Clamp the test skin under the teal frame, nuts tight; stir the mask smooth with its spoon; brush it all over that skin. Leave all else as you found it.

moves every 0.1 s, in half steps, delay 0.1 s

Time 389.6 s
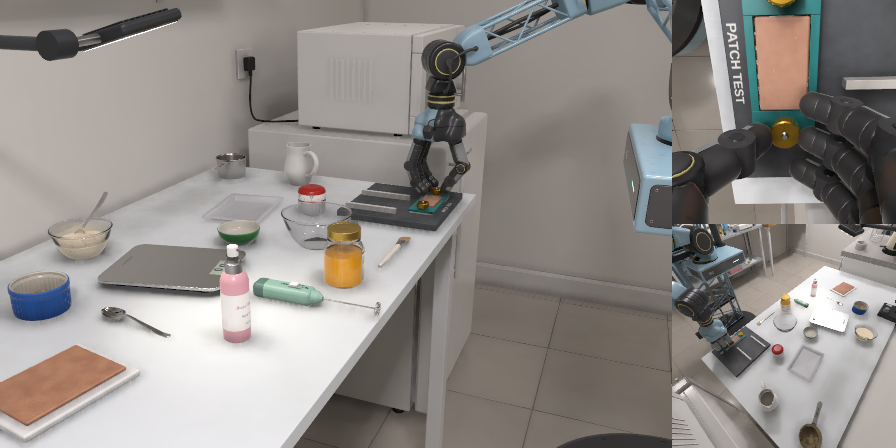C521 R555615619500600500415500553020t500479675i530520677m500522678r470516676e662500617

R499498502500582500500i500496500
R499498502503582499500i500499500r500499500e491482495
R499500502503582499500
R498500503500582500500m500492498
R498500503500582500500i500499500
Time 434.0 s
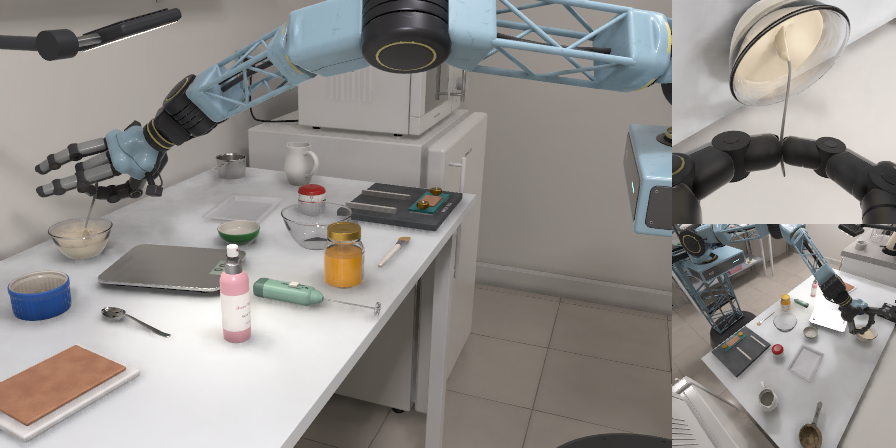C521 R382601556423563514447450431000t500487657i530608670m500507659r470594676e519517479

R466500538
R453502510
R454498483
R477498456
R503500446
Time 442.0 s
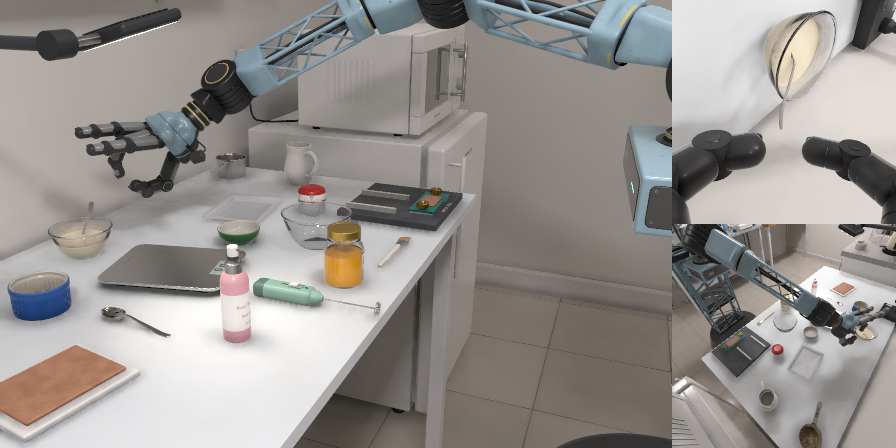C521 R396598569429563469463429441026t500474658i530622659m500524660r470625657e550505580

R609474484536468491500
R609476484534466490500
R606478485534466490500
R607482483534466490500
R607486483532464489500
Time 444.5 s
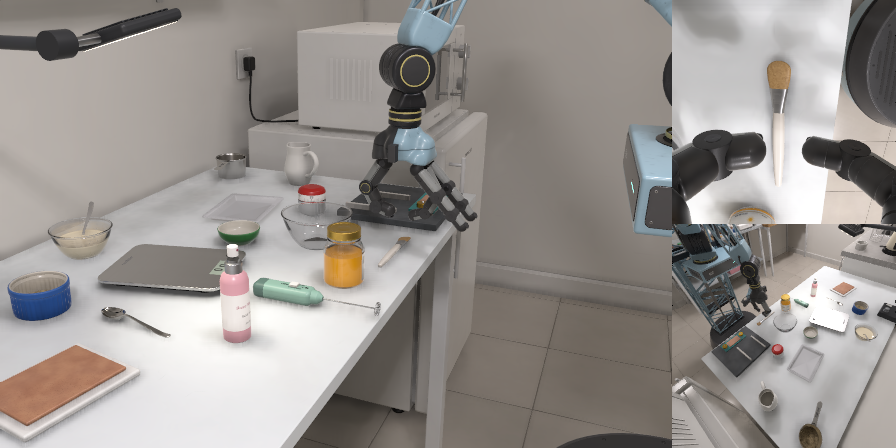C521 R528611551500600499590500457026t500474658i530625657m500524660r470625657e586442559

hold
R490516485501500503500m500499500
R481532468502498504500t500502499i500499501m500496498r500499501
R475540460502496504500t500501500i500500499m500498500r500500499
R477538464501496505500i500499500m500498499r500500499
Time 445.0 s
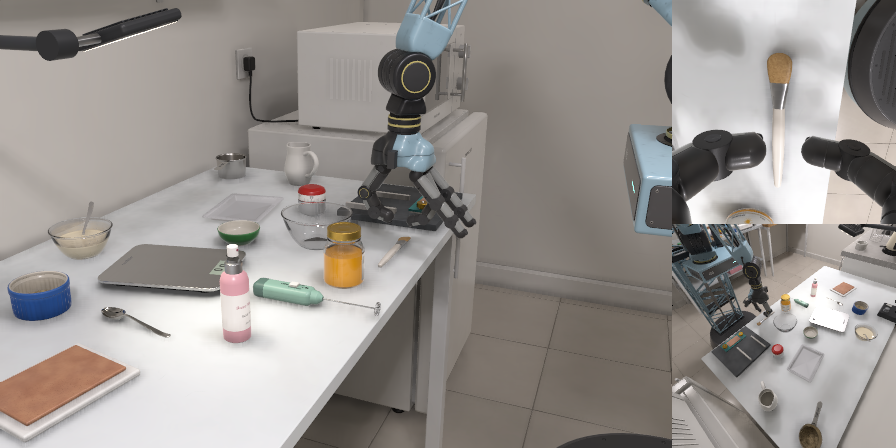C521 R526614548499600501591502458025t500475658i530625657m500523660r470624657e581443557

R485538475501496505500t500503499i500498502m500496498r500498502
R489540482502498504500t500499500i500503497m500499500r500503497
R493536492t500501500i500503497m500501501r500503497
R499528497i500505496r500505496
R500514500
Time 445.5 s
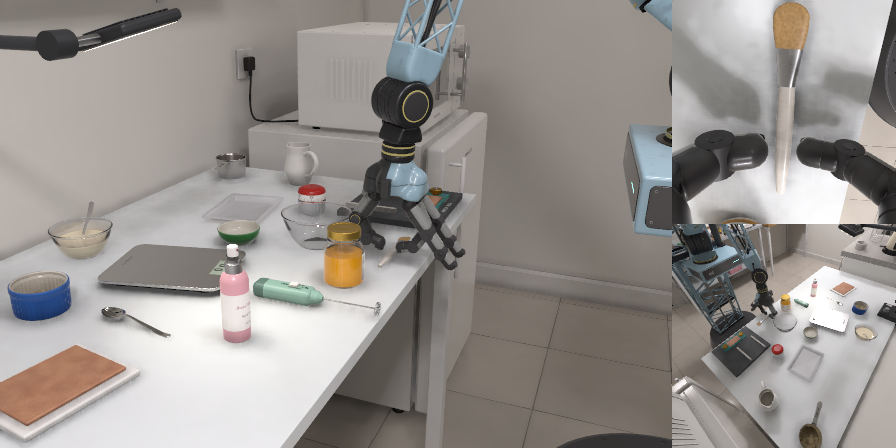C521 R522625542496600502592505460021t500476657i530621661m500520659r470621661e568448550

hold
hold
hold
R500502500t500504500i500502498m500497500
R500504500500502500500t500505500m500495500
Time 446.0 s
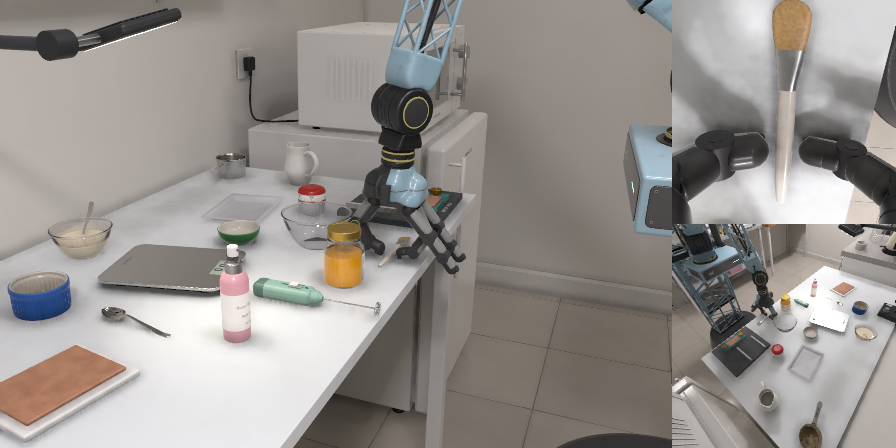C521 R522627542495600502591505460022t500476658i530623658m500521660r470625657e566450549

R500504500t500505500
Rt500504500i500502498m500496500
Rt500503500m500496501
R500502500500498500500t500503500m500496501
Rt500504500m500496501
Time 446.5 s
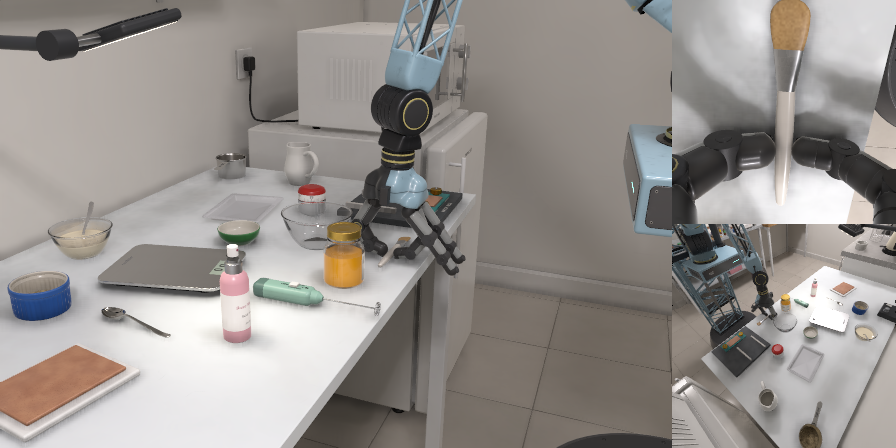C521 R522627542496600502591505459010t500482658i530622659m500515659r470625657e566450549

Rt500500499i500502498m500499500r500499501
R499498502t500501498i500499500m500497498r500496504
R500494500i500498502r500494505
R500486500t500503498i500498502m500495498r500494505
R500478500t500503499i500499501r500495504
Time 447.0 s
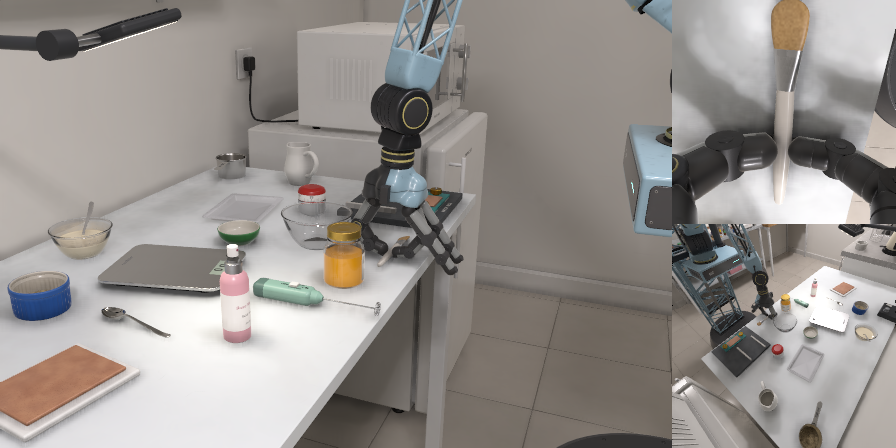C521 R522627542496600502591505460007t500483657i530618663m500513659r470622660e567450549

R500466500i500498501r500493505
R500456500t500504498i500497502m500495498r500493505
R500448500t500505498i500497502m500494498r500492506
R500446500i500493505m500494497r500492505
R500464500t500506497i500492505m500493496r500492505
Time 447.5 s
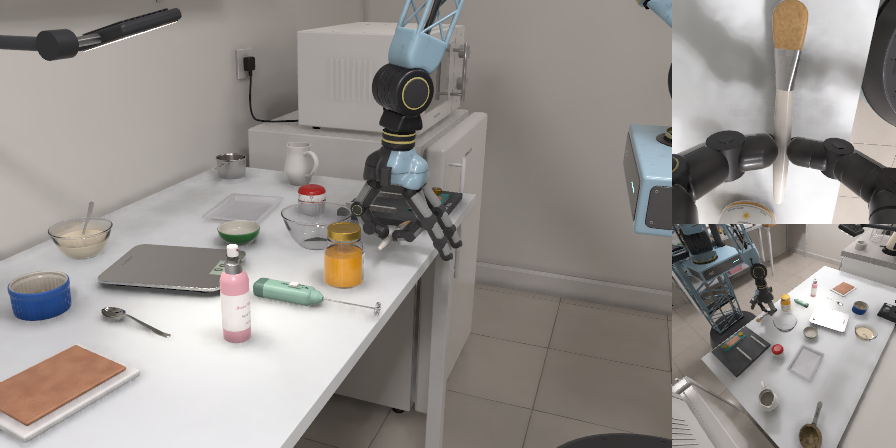C521 R522617542495600503591505460006t500483658i530615665m500512659r470612667e575444551

Rt500507497i500492505m500491496
Ri500492505r500493504
Ri500492505r500493504
R500494500
R494470499501504503500i500495502r500496502
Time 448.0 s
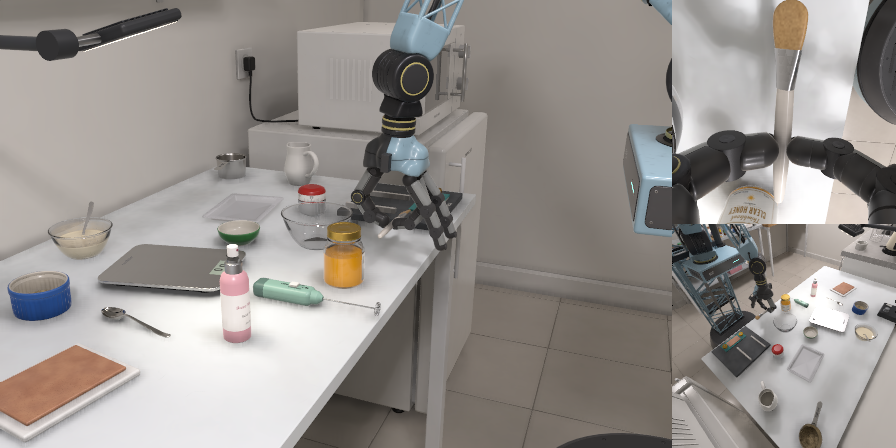C521 R522613542496600502592505460005t500484658i530604672m500512660r470601673e579441551

R488442500500508507500
R481420501501512510500
R473412503499516513500i500496502r500498501
R460410502498520515500
R451412504499522518500
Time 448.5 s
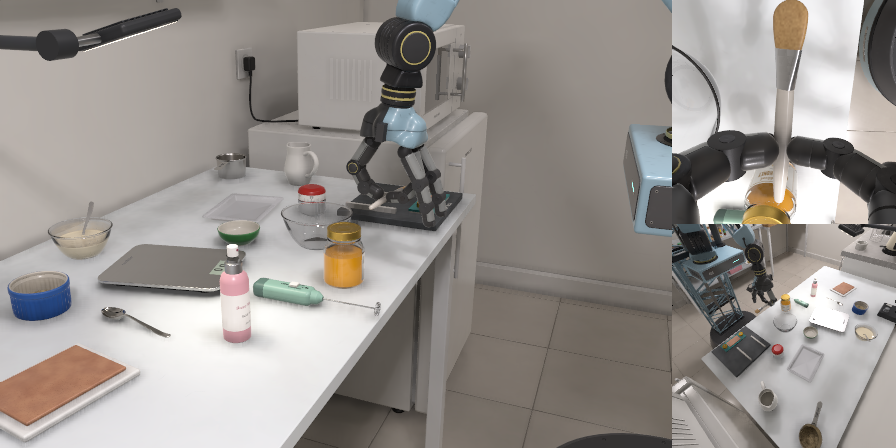C521 R517597542489599504587512452005t500484659i530598675m500512660r470598675e591433547

R437424505498524520500
R427440506498524520500
R414460508498522520500
R406474510498522520500
R400488509496522519500
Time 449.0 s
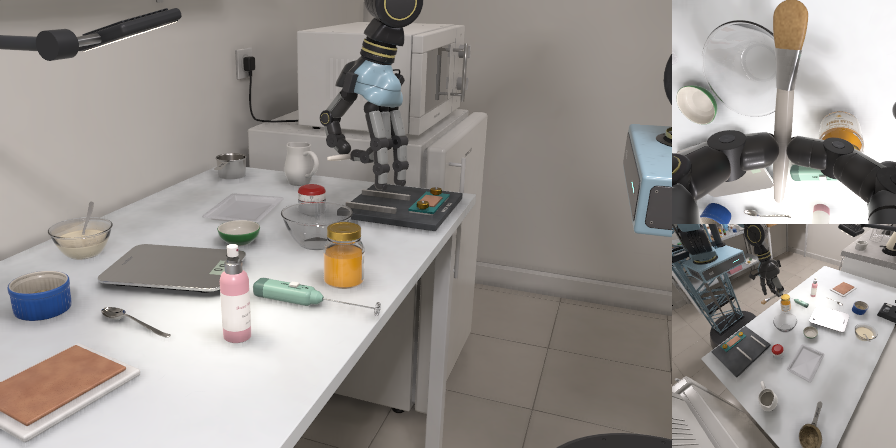C521 R500579543473596506572524435005t500484659i530595677m500512660r470596676e597427540

R394496510496520519500
R392500511496520519500
R391502508495520520500
R393502509495518520500
R392502511495518520500
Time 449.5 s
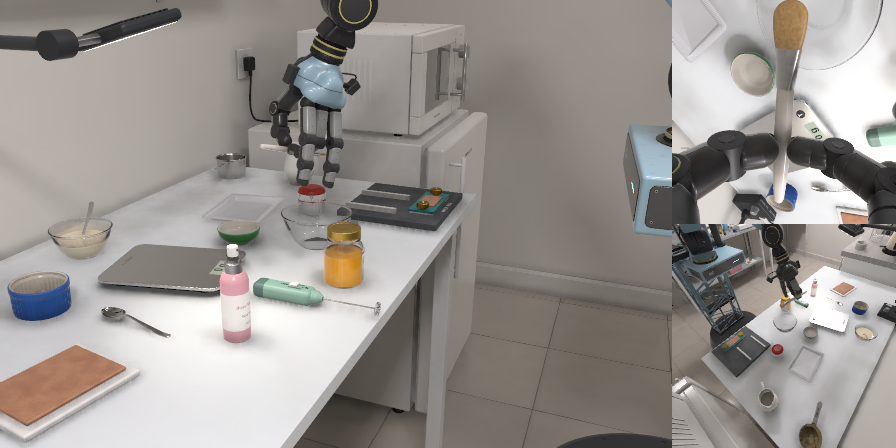C521 R475577546461592508556530422005t500484659i530595677m500512660r470596676e583433539

R392504511495518520500
R393506509495518520500
R393510509493518519500
R393516509492518521500
R394524510492518521500
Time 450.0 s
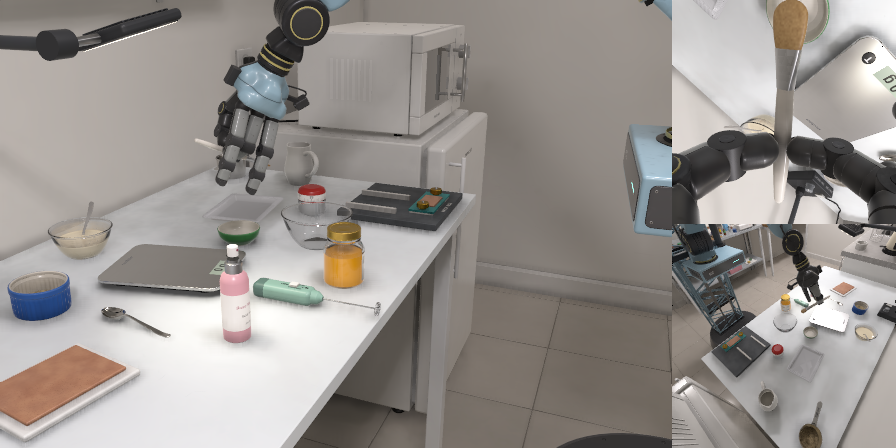C521 R446578548448585510536533413005t500484659i530595677m500512660r470596676e566443535

R397530510492518521500
R397534510491518520500
R397538510491516520500
R399542511490516522500
R406540510491514520500
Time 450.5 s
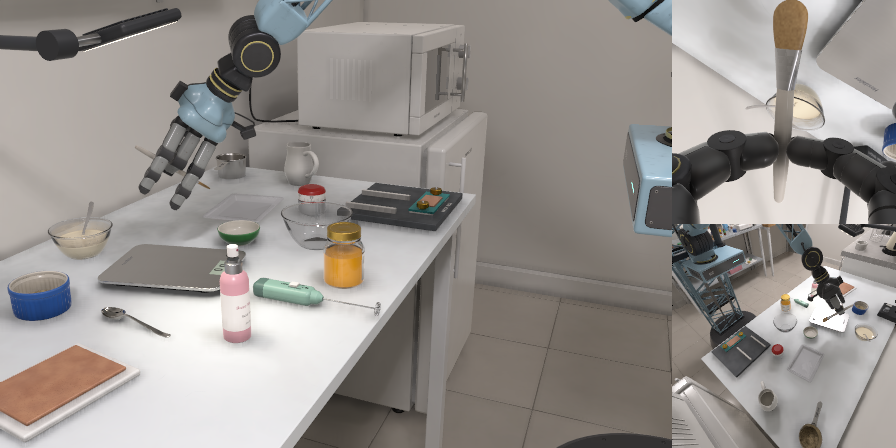C521 R415586550435575512514528405005t500484659i530595677m500512660r470596676e548458528

R441526505495508513500
R478508501
R500498500
hold
R502504501502500501500
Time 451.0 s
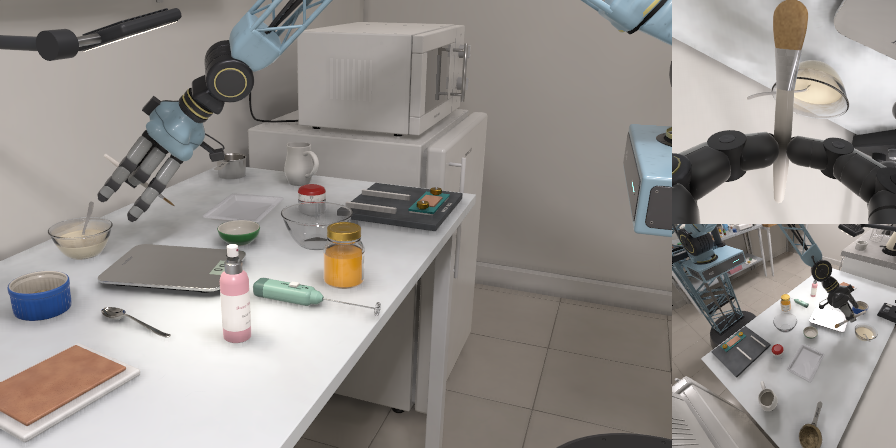C521 R402590551429570513505524403005t500484659i530595677m500512660r470596676e539469525

hold
R481494496496504507500
R448488490489510519500
R423484485484514528500e467540469
R416480481485514530500
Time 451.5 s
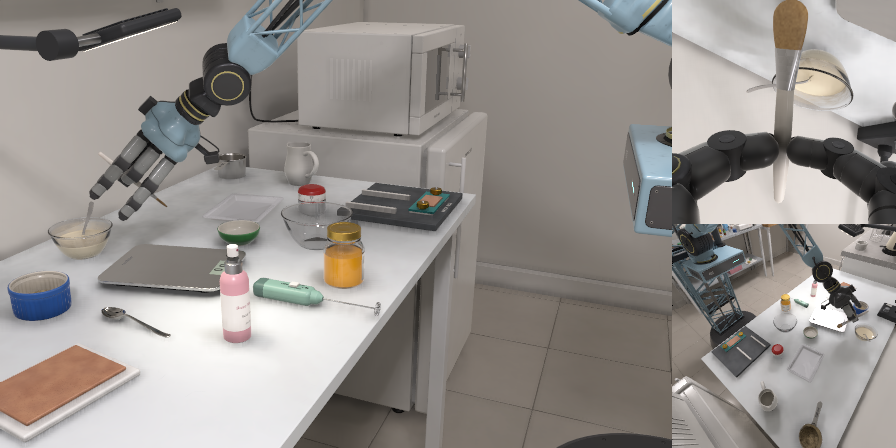C521 R397590551426566513501521402005t500484659i530595677m500512660r470596676e537471522

R417478487485516530500
R418480482484514532500
R418488485486512529500
R424500495491510520500
R434516501495506513500
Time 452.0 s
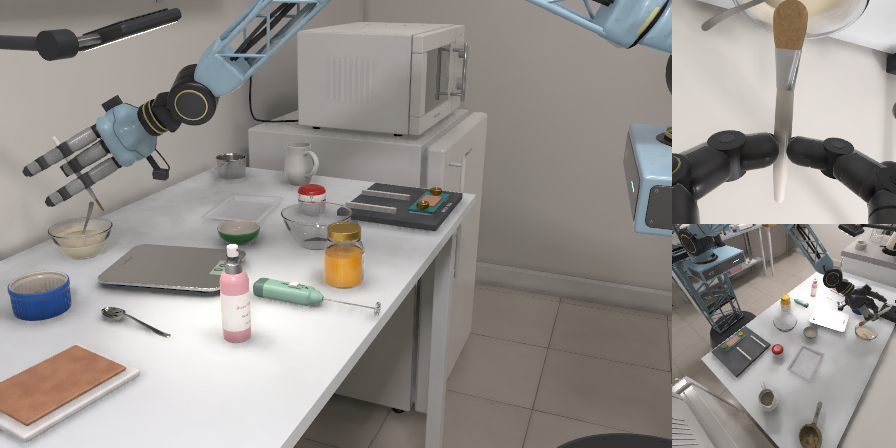C521 R375585546413547515485504401005t500484659i530595677m500512660r470596676e527485513

R449530505
R465540508
R484546504
R496548502
R499542502
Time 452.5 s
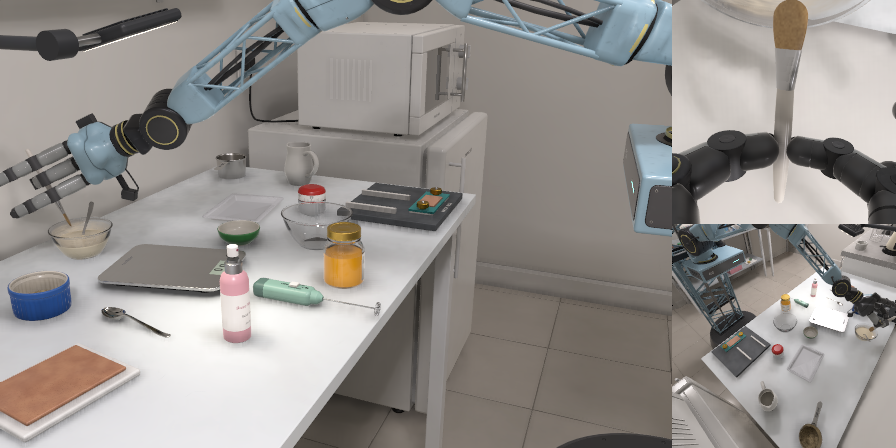C521 R363591547411543516482501402005t500484659i530595677m500512660r470596676e521502513

R500536500
R498528499
R497518501
R492506502
R492494502
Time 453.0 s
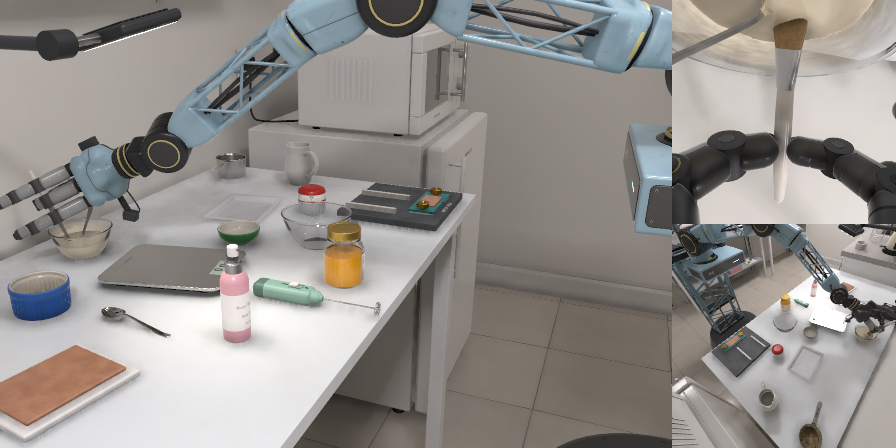C521 R363601547411542516482501402005t500484659i530595677m500512660r470596676e519509512

R497486501
R502478501
R503468499
R503460499
R503452499
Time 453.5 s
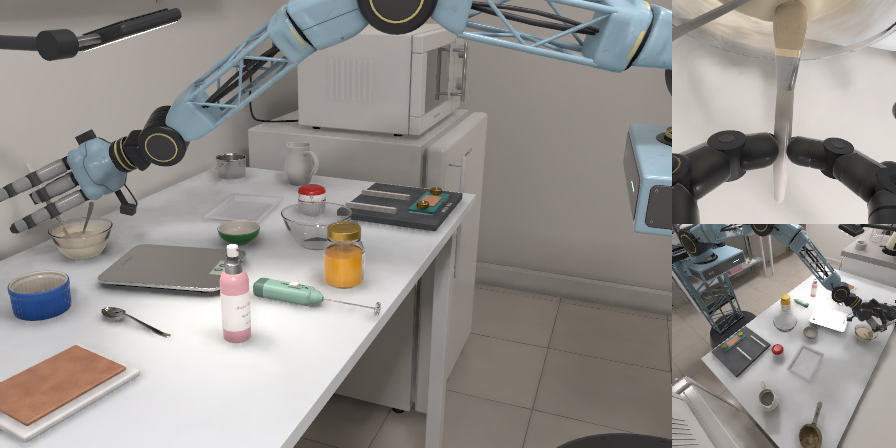C521 R362597547411542516482501402005t500484659i530595677m500512660r470596676e520507513

R502448501
R500444500
R500458500
R500478500
hold
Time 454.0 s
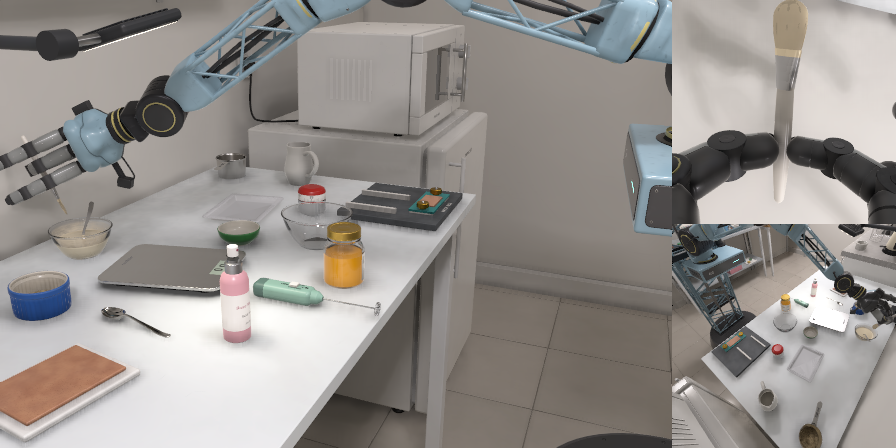C521 R362584547411542516482501402005t500484659i530595677m500512660r470596676e522498513

hold
R544498516499504497500t500509494i500501499m500487493
R587500534501508494500t500511493m500485491e528424484
R609496543503510495500t500512493m500483491r500499500e533416480
R608502542502512492500e532426477
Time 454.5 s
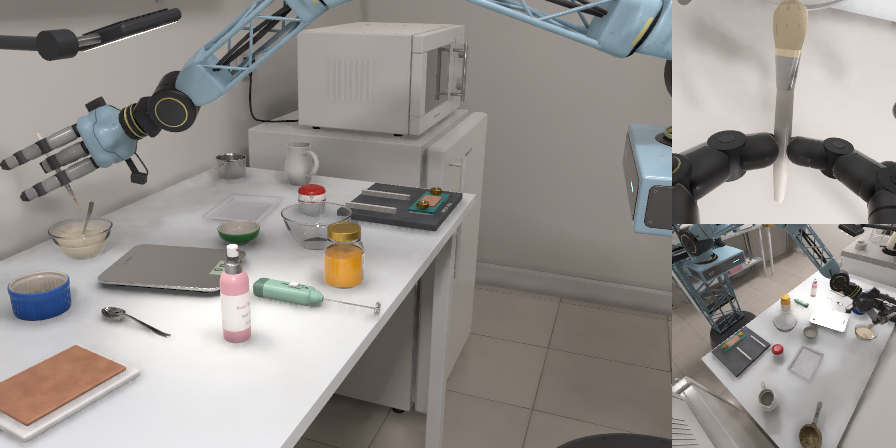C521 R371584550412544519480501402005t500484659i530595676m500512660r470596676e525490511

R606506541502512492500i500499500r500499500
R606500541502512492500
R606502541502510492500
R607502539502510492500
R608504542502512492500
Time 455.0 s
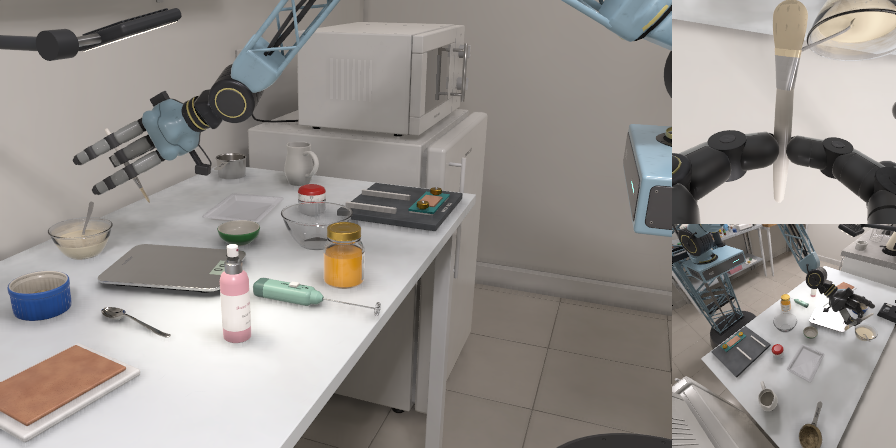C521 R396584560416548527472504404005t500484659i530594676m500512660r470595676e534472507

R606502541502512492500
R605504538502512492500
R606502541502510492500
R606504541502510492500
R607502543504512493500
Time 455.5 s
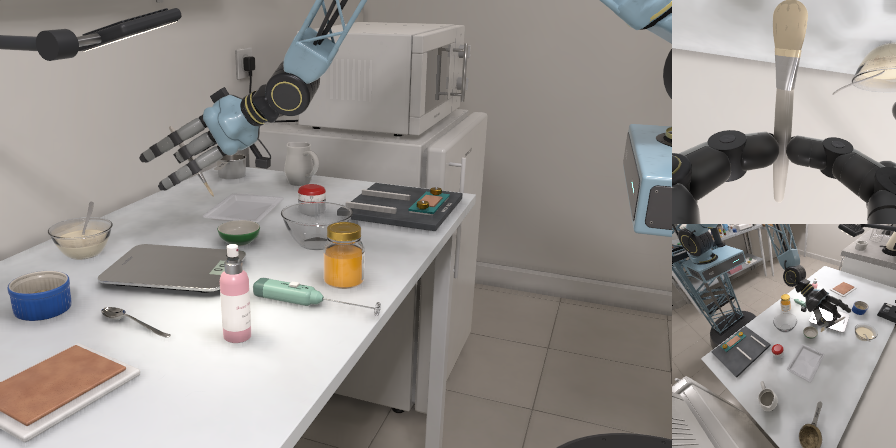C521 R427585572423552536463509408005t500484659i530594676m500512660r470595676e542461504

R607502539504512493500e527468497
R605502538502512492500e528468504
R606504541502512492500
R606504541502510492500
R604502540502510492500
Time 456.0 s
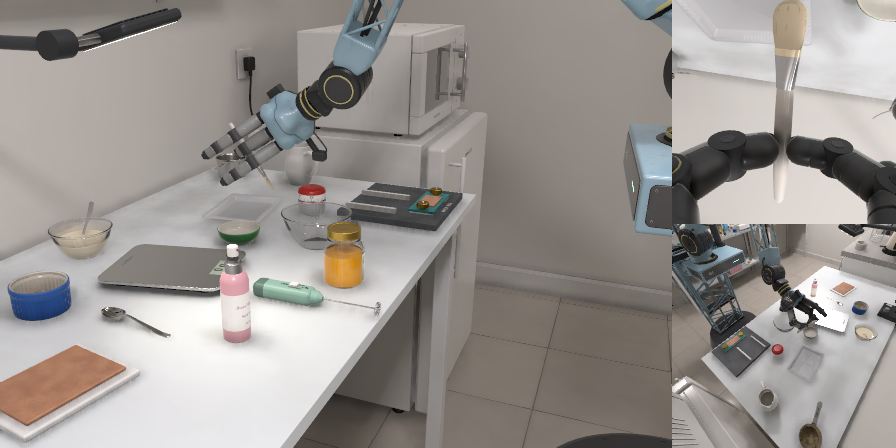C521 R455586583430556544455513412005t500484659i530594676m500512660r470595676e549452505

R607502543502512492500
R604504540504512493500
R605504538504510493500
R604502540501510494500
R605502542501512494500
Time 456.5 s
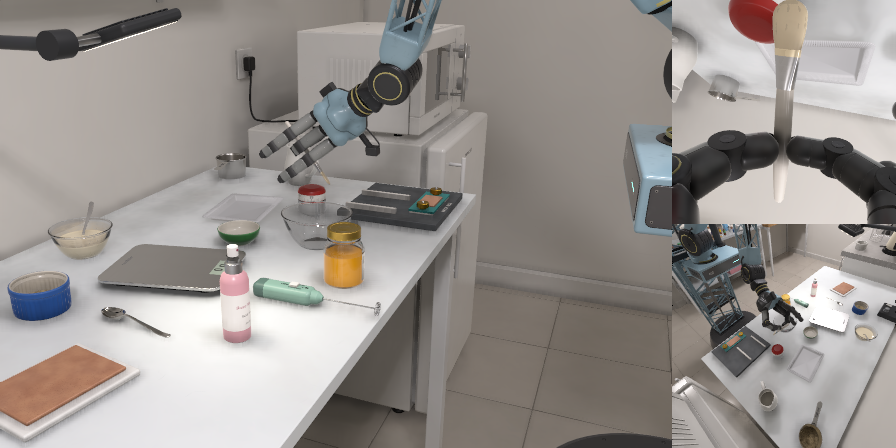C521 R482587594437558552448519417005t500484659i530594676m500512660r470595676e555446507

R604504540502512492500
R604502540504510493500
R604502540504510493500
R604504540504512493500e516490528
R602504539502512492500e517492531
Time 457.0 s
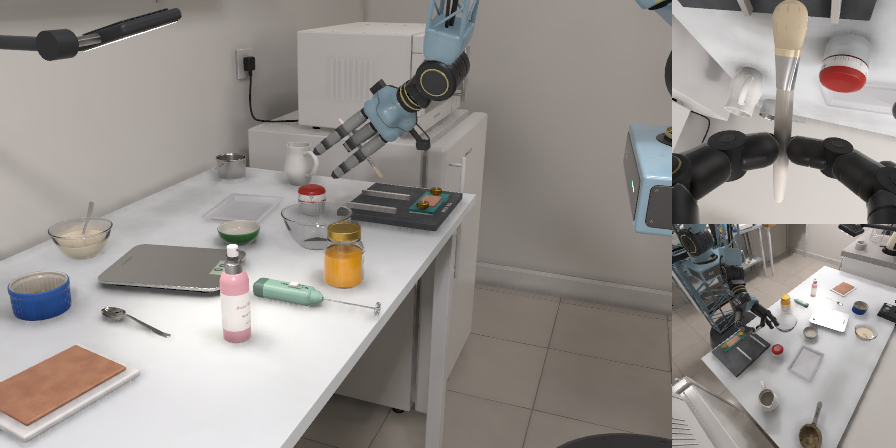C521 R510587605446560559442523422005t500484659i530594676m500512660r470595676e559443512

R600504539501510494500
R589510533501508494500
R577516531503508495500
R555528521502506497500
R534534513501504498500
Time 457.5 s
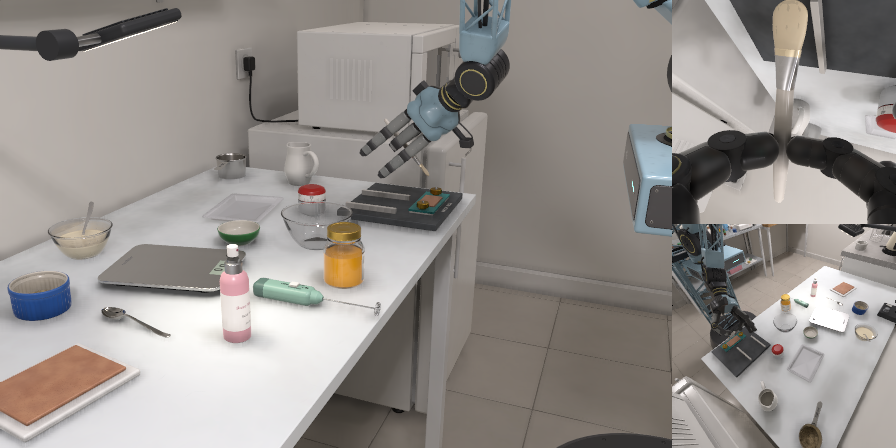C521 R535590615454562564437528428005t500484659i530594676m500512660r470595676e562442521

R517524507
R506508501501502498500
hold
R498500499
hold
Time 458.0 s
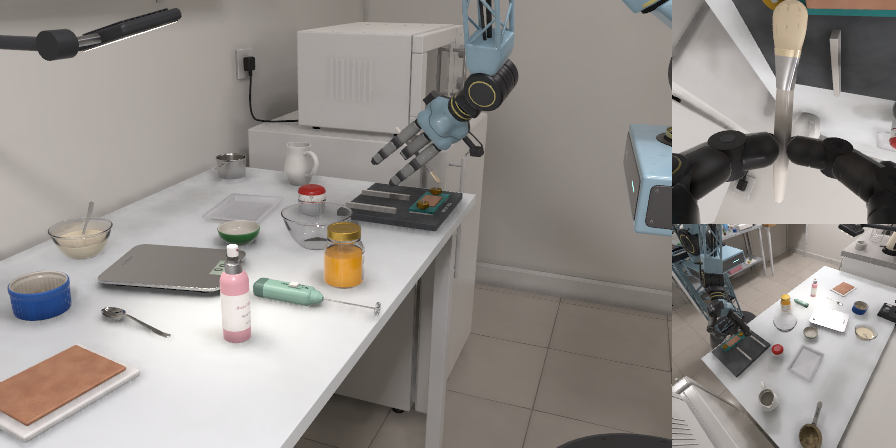C521 R540594616456562565436529429005t500484659i530594676m500512660r470595676e558447524

hold
R503520499501500503500
R504542500503500506500
R502546501
R501530498501500503500
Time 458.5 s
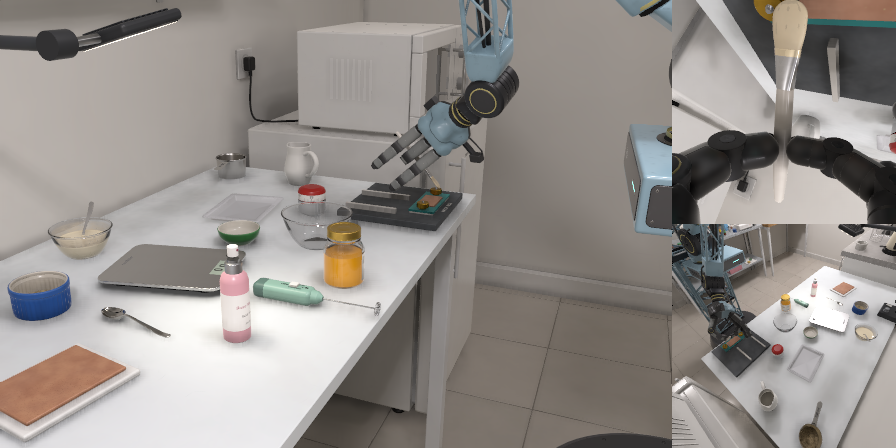C521 R540597616456561566435529429005t500484659i530594676m500512660r470595676e553452526

R499512495501500503500
R495506493
R489502482
R486500476
R483500469501500503500
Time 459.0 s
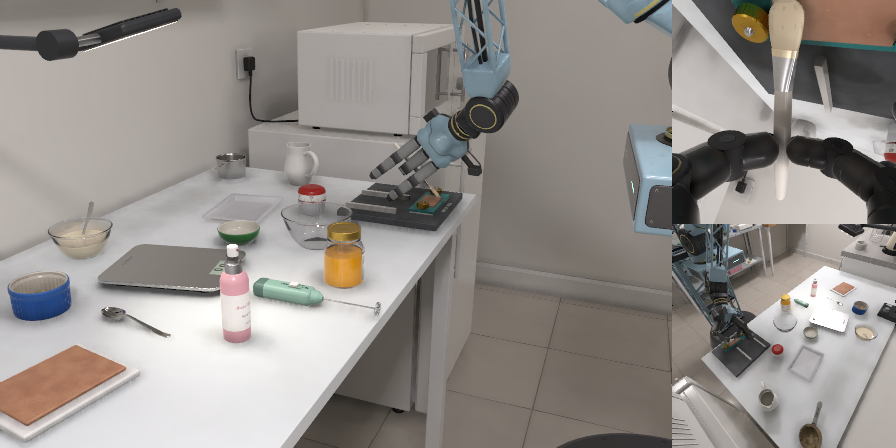C521 R539603615454559566435528430005t500484659i530594676m500512660r470595676e549456526

R481502468
R483500469501500503500
R486500473
R489500480
R493500489501500503500
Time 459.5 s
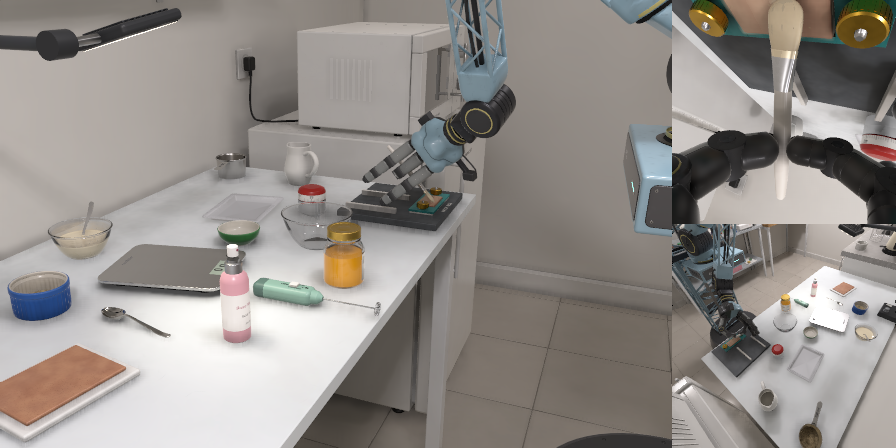C521 R535603607453558566434528430005t500484659i530594676m500512660r470595676e547456519

R497500501
R501500510
R505500519502500501500
R510500527
R512500535501500503500
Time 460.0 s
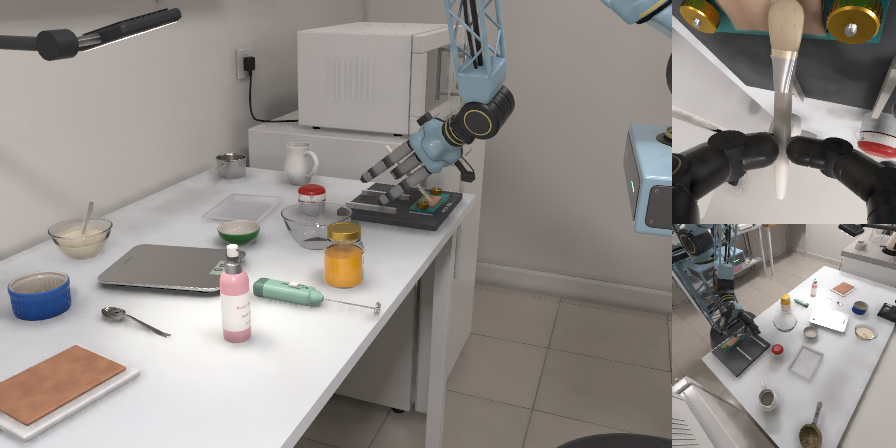C521 R534603607453557567434527430005t500484659i530594676m500512660r470595676e547457519

R513500538
R512500535501500503500
R511500529e505504531
R508500523e506504526
R504500516502500501500e502504517
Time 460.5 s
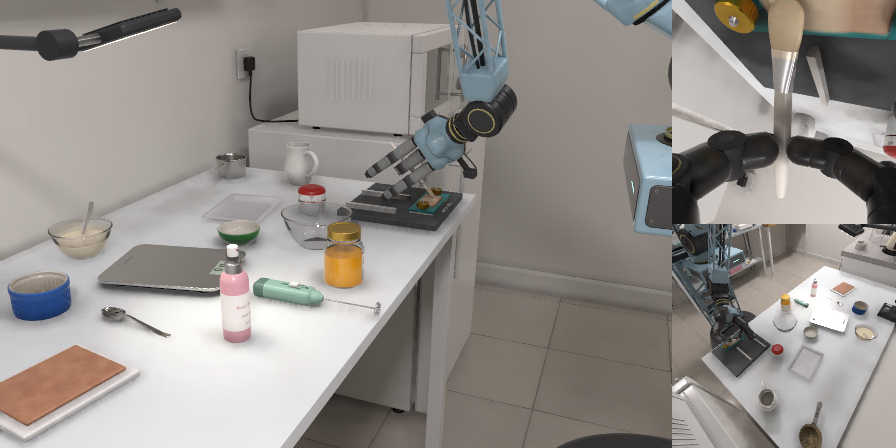C521 R537603616452556567434526430005t500484659i530594676m500512660r470595676e547458527

R498500503e498506503
R494500494501500503500
R488500484
R486500476501500503500
R483500469
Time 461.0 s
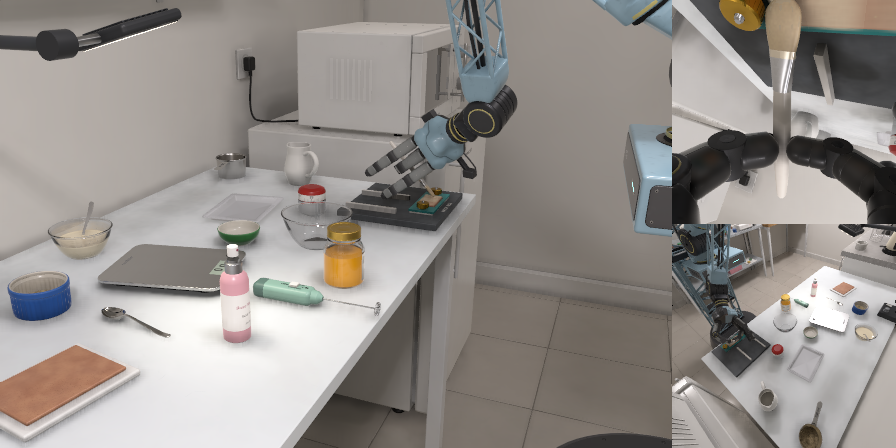C521 R537603616451556567433526430005t500484659i530594676m500512660r470595676e548458528

R484500468501500503500
R481500468
R484500472502500501500
R487500479502500501500
R493502489501500503500
